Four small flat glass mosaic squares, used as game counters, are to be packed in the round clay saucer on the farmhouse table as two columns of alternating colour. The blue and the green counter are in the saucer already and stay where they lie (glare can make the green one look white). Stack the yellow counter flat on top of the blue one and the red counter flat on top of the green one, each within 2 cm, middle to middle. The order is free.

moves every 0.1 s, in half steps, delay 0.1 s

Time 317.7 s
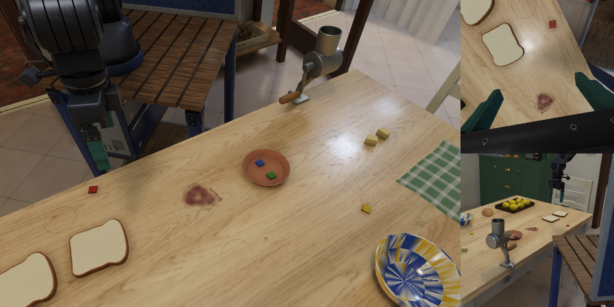C548 R439601342496600493476506597110e412453428

hold
R498500500500498500500
R492502501498492502496
R484508503496484504500
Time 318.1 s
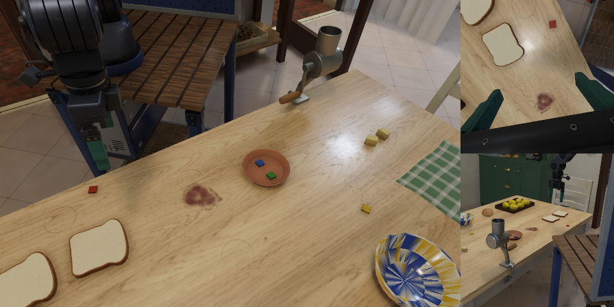C548 R439601342496600493476506597110e412453428

R473514506494474506494
R467518508491466507500
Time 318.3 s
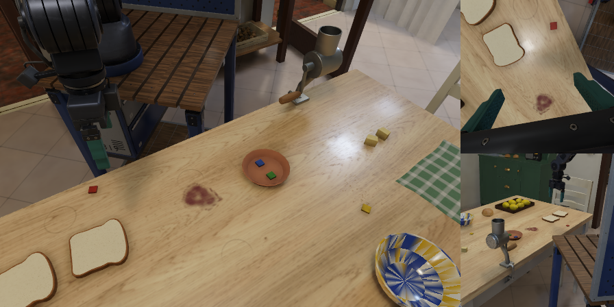C548 R438601342495600492473506596106e411452429

R463522509489460509496
R465524507489456511500
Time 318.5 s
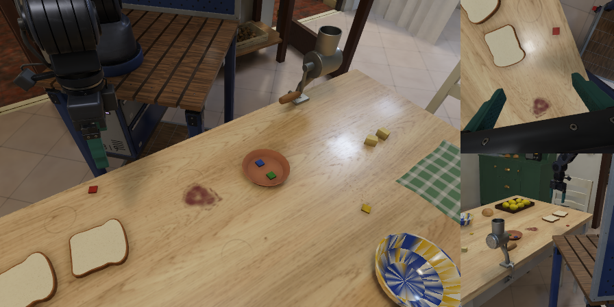C548 R436602343494599490464508593101e411452429

R465526507487454511495
R469528506487452511500
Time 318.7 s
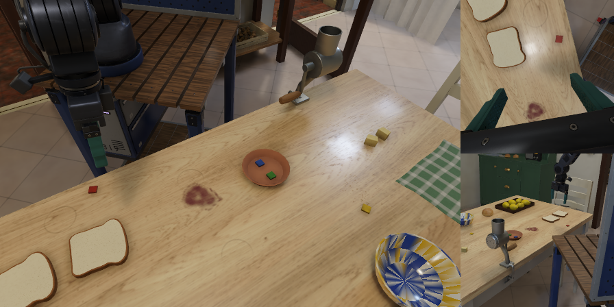C548 R433604343493599486453509588097e410452430

R469528506487452509496
R473528506489454509500
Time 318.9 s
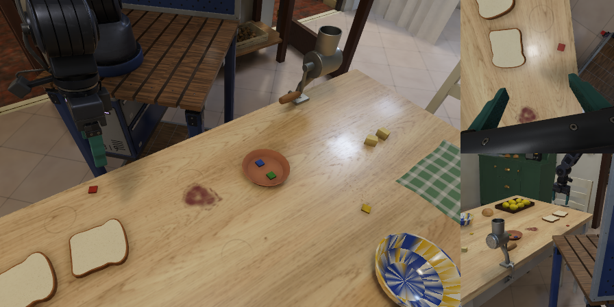C548 R430607344492598481442511581092e410452430

R474528504489454509496
R477530506489454511500
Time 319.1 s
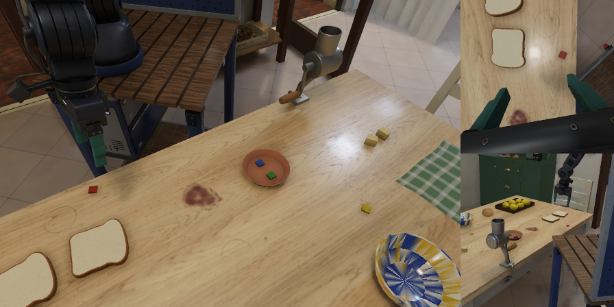C548 R428609344492597477431511571088e409452430

R478530504487454511495
R479532506487454511500
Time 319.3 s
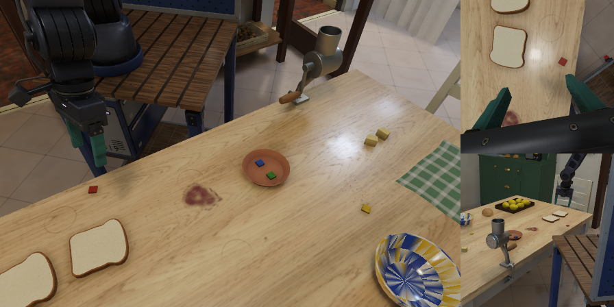C548 R426611344493596473422511562084e410452429

R480532504487454511496
R481530507489456509500
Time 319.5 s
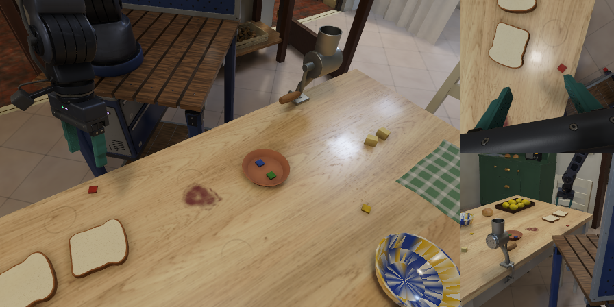C548 R424614345493595469414511550079e411452428

R486526505491464507500
R488522505494470506500
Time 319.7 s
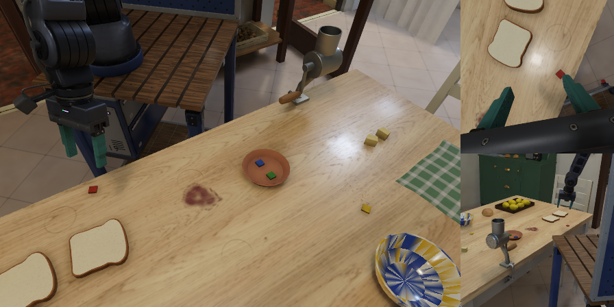C548 R422617345495594465408509538075e414453427

R490522503494472506495
R490524503493472508500e596522499
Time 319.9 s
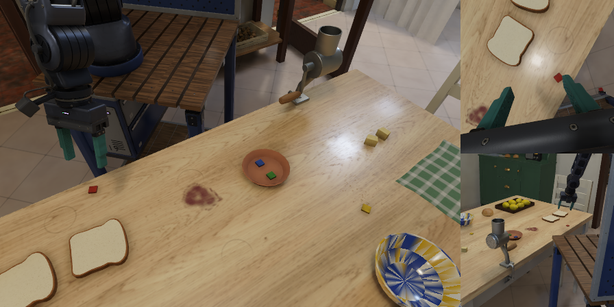C548 R421619346497593463405509530075e418454427

R488526503491468507500e607528496
R488528503489466507495e607534490
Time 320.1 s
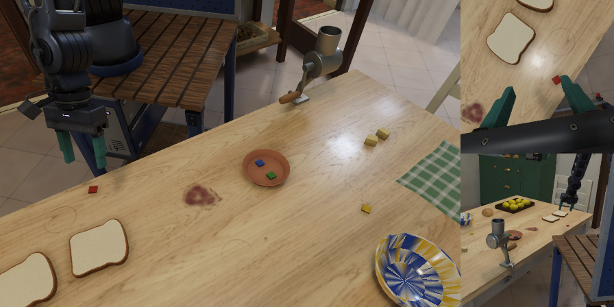C548 R420621346498592461403507522070e425455427

R484532505489462509500e608542480
R486536505489462509500e604548474
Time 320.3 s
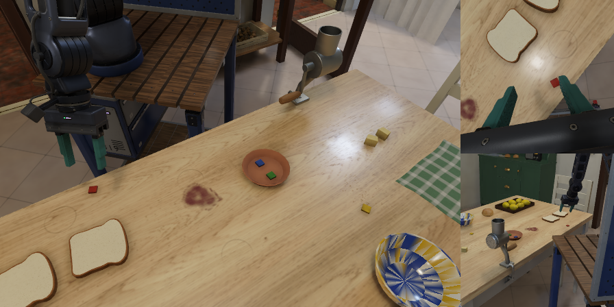C548 R419623346500591459401506512065e433458426

R486534503489464509500e593550469
R488532503491472507500
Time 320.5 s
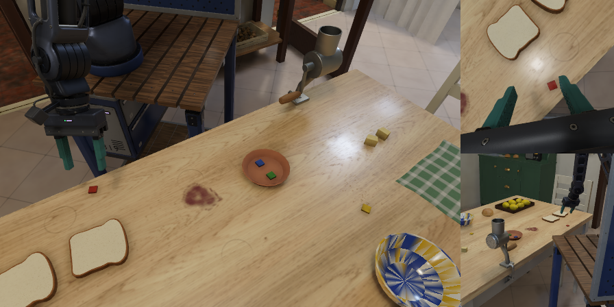C548 R418626347503590456400503501065e442461424

R490530503494482504500
R492524503
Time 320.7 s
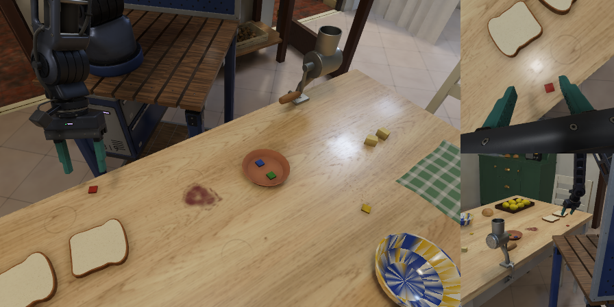C548 R417629347505589454400501492065e448465421

R494516502
hold
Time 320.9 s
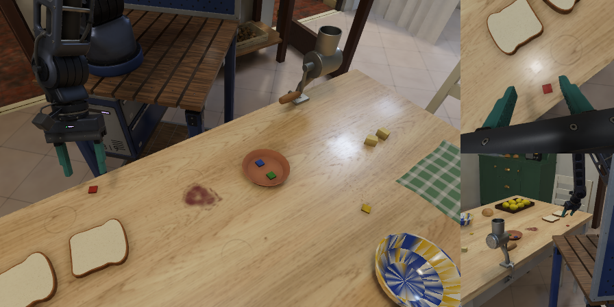C548 R416631347506588453401500488065e452468418

hold
hold
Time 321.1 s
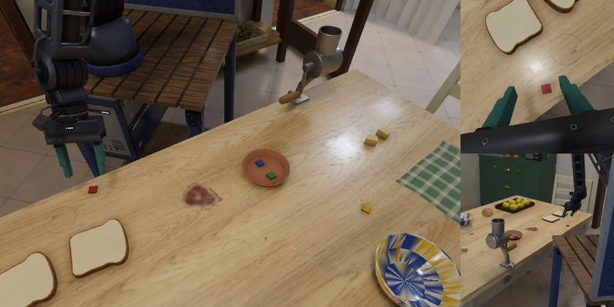C548 R416632348506588453401500488065e453469417

R498512500500500500475
R494528502500498500500
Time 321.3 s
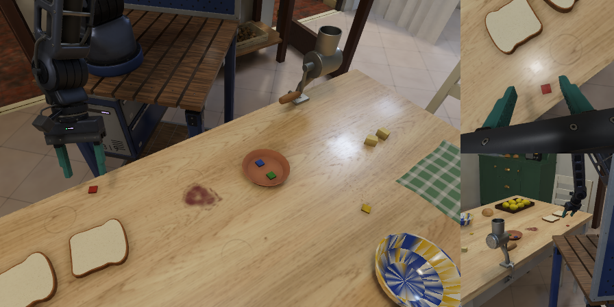C548 R416632348506588453401500488065e453469417

R490550501
R486566501500496502500
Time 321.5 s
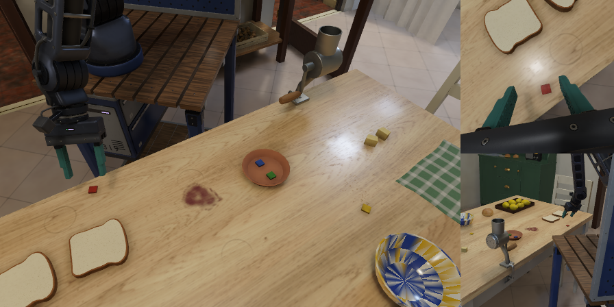C548 R416633348506588453401500488065e454471415

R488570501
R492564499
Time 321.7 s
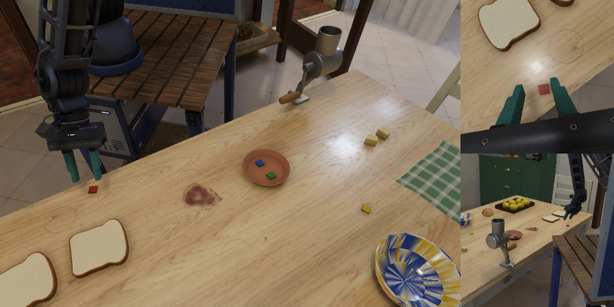C548 R415638348506588453401500487040e459476410

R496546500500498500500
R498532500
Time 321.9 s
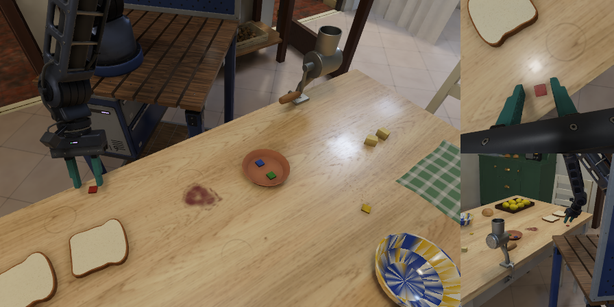C548 R414645348506588453401499486040e465485403

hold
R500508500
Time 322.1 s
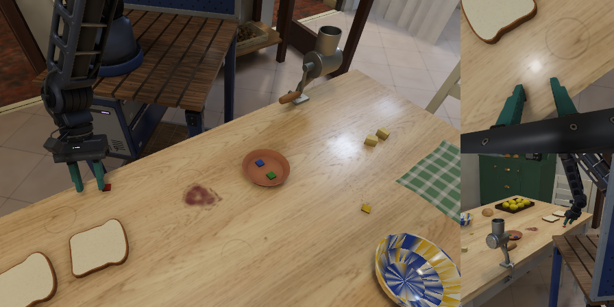C548 R414647348507588453401500485040e466486402

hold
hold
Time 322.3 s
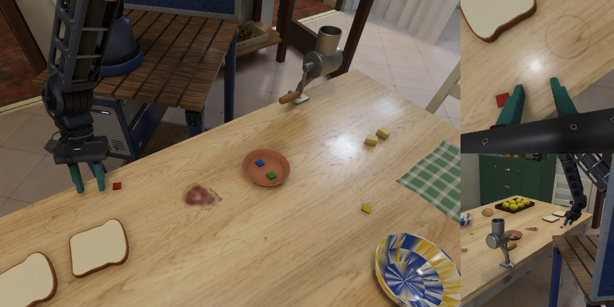C548 R414648348507588453401500485040e466488401

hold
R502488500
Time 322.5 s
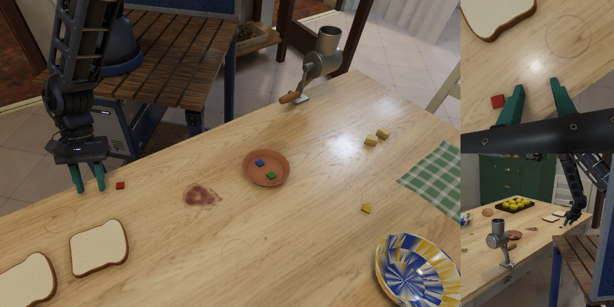C548 R414648348507588453401500485040e467488401

R510476503
R531466508500498500500
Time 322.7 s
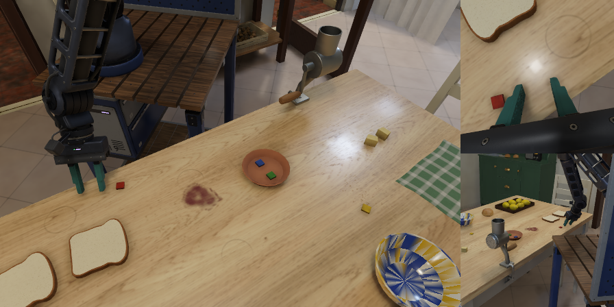C548 R414648348507588453401500485040e466488401

R557464512500494500500
R573480516502492500500
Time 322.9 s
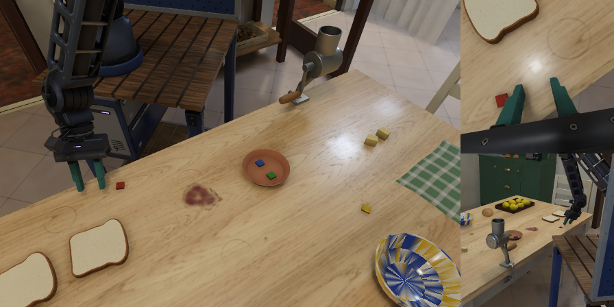C548 R415645348507588453401500485040e465484404

R575500516502490500500
R561520513
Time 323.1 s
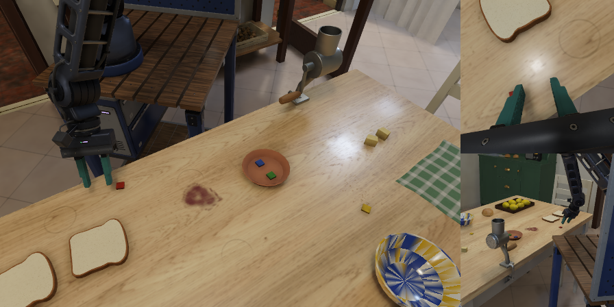C548 R421643349508588454401500483040e465481410

R545530511
R526530506
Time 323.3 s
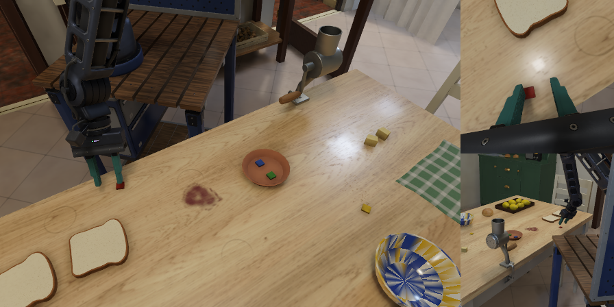C548 R426644350509589454402500480040e468481412

R512524503
R504516500
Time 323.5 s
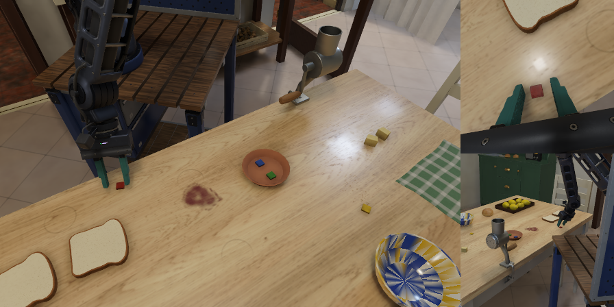C548 R429647351509589454402500480040e472484412

hold
hold
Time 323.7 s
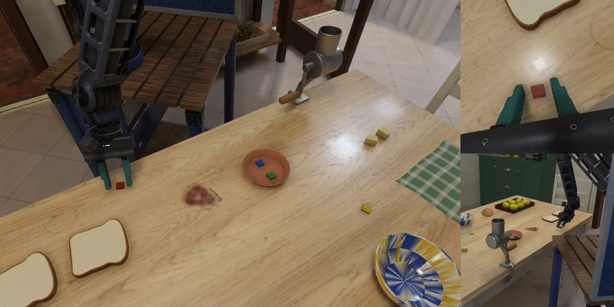C548 R430648351509589454402500480040e473486411

hold
hold
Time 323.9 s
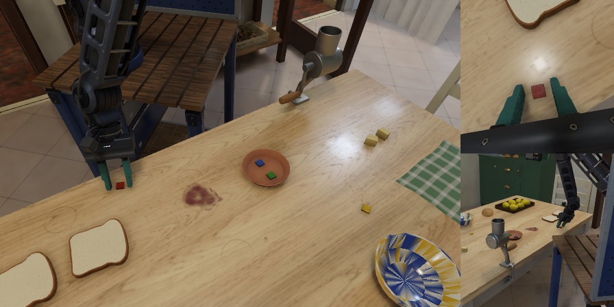C548 R430649351509589454402500480040e474486411

R500498500500500500473
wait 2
R500500500
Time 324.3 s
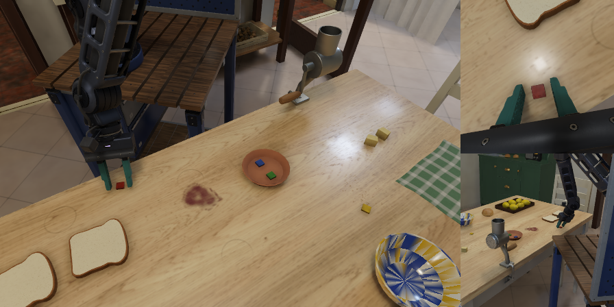C548 R430649351509589454402500480040e474486411

hold
hold
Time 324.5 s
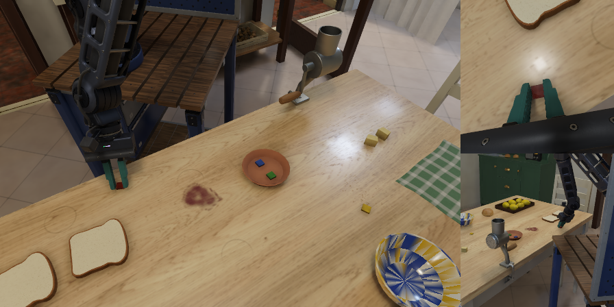C548 R430649351509589454402500480019e474486411

hold
R500500500500500500492
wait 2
R504488500
R512474501500498500500
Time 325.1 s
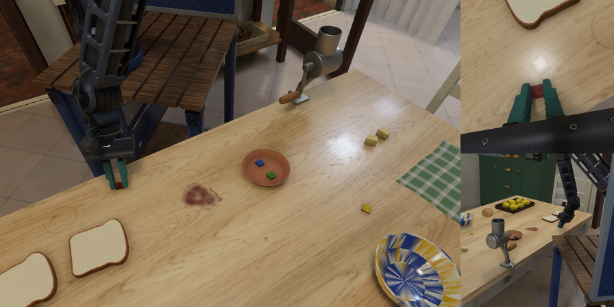C548 R430649351509589454402500480019e473486411

R538456505
R566446507500494500500
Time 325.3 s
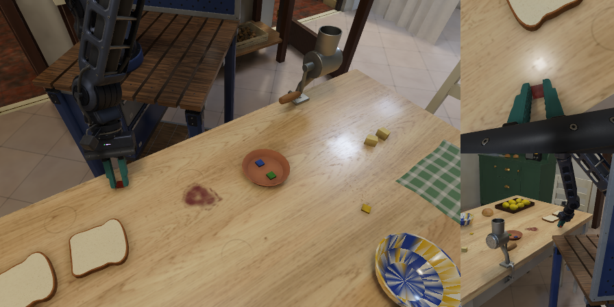C548 R431646351509589454402500480019e473484412

R598446509500490500500
R620452511500488500500
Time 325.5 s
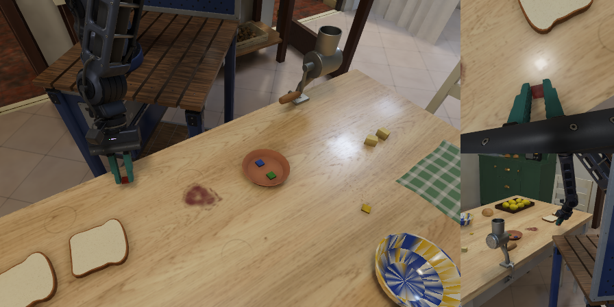C548 R439641352510589455403500477019e469477421

R633462512500486500500
R641470515500484500500
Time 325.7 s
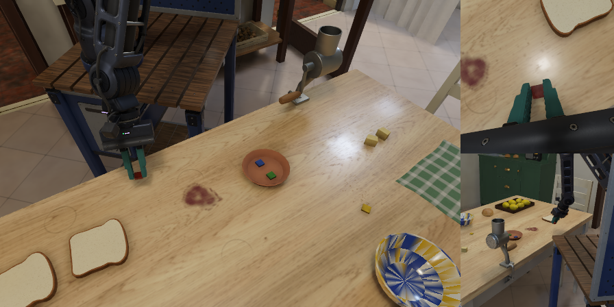C548 R449637353512589455403500474019e468473428

R641476513500482498500
R643482515500482498500
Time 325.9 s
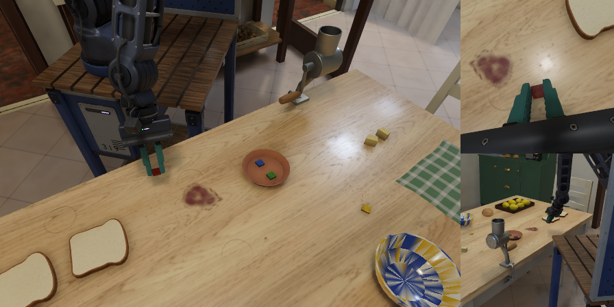C548 R458636353513589456404500470019e468472431

R643486515500480498500
R645490515500480500500
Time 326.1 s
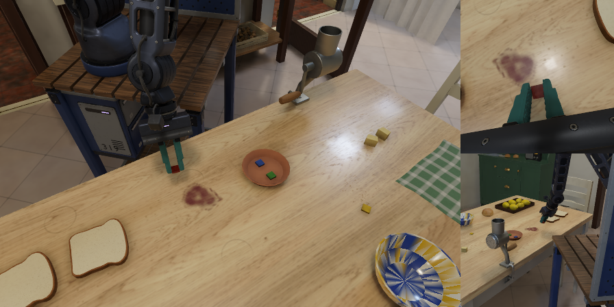C548 R469634354516589456406500466019e468471435

R643494515500482500500
R643496515500482500500
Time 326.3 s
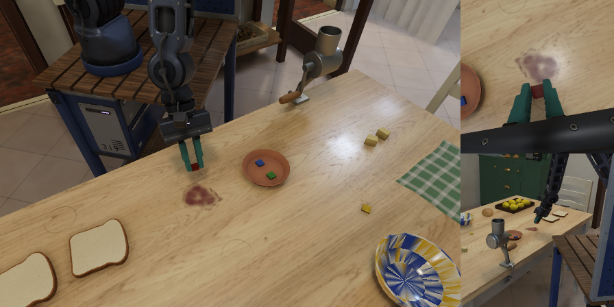C548 R481634355518589457408500460019e469470437

R643500515500482498500
R643502515500482498500
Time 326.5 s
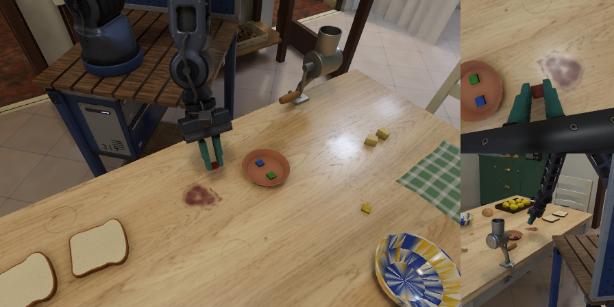C548 R493633356520589458410500456019e471471439

R641504513500484498500
R633508514500486500500
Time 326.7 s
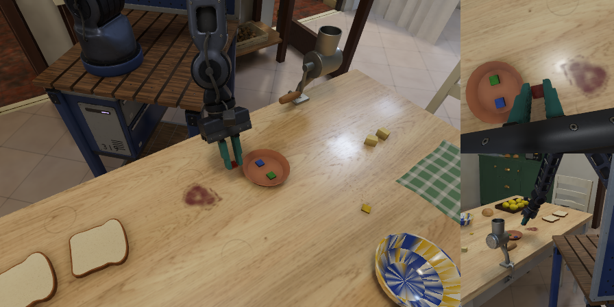C548 R505634357523589459413500451019e472472439

R618510511500488500500
R600512510
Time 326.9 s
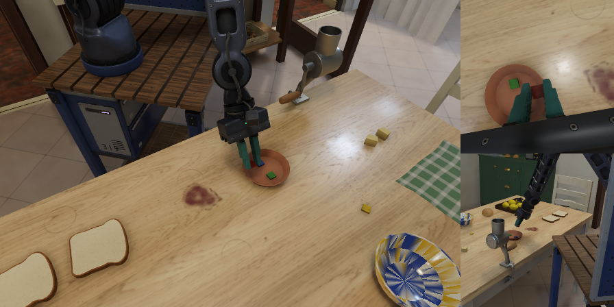C548 R516634358524589460415500448019e474473439

R574512508
R552512506
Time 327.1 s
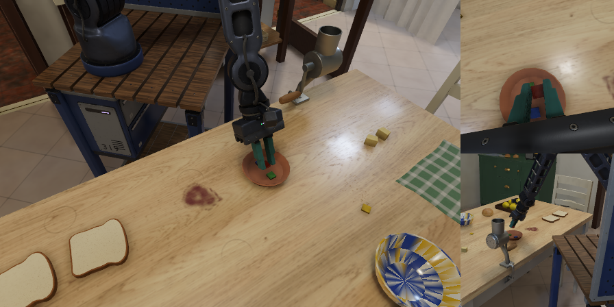C548 R524635359525589461416500446019e476475438

R528508504
hold
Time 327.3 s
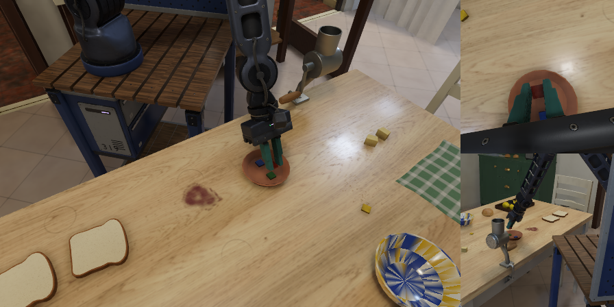C548 R528637359525589461416500446019e479477437

R504500500
hold
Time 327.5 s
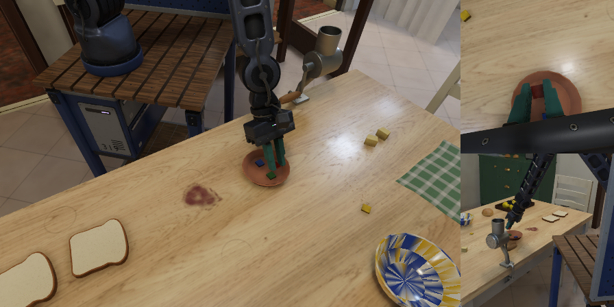C548 R529637359525589461416500446019e479477437

hold
R496510500
R494520502
